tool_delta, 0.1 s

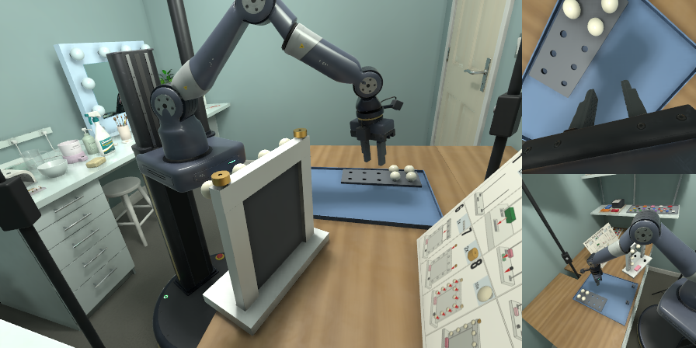R 294 335 729, 15 99 3, 53 -6 -85, 38. Base. Camera 454, -5 43 90, 99 12 0

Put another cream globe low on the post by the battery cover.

R532500524501518506500 B500500500
